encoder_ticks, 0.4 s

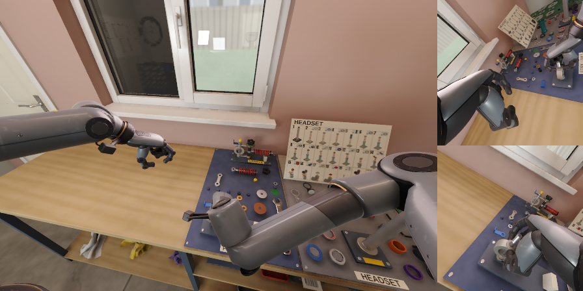R joints 86 42 -101 136 32 -80 130, 408 69 78, 2 19 -98, 100 -1 2, 7, tips 16 29 107, 25 61 109, 6 45 63, -14 43 57. L joints 51 116 -41 134 119 -45 -8, 470 266 232, 0 -1 -100, -73 68 -1, 13, tips 17 -25 108, 26 -67 109, 6 -44 75, -13 -40 67. Torso joints 603. Base. Camera 138 13 569, 81 12 -58, 15 -99 0
3025,2522,902,3597,2414,1138,3526,7,16,29,107,25,61,109,6,45,63,-14,43,57,2624,3367,1576,3572,3407,1534,1955,13,17,-25,108,26,-67,109,6,-44,75,-13,-40,67,603,0,0,2048

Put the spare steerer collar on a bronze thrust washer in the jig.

3025,2521,901,3596,2413,1138,3527,10,17,27,107,25,63,109,6,45,63,-13,43,57,2624,3366,1577,3571,3408,1534,1954,13,17,-25,108,26,-67,109,6,-44,75,-13,-40,67,603,0,0,2048
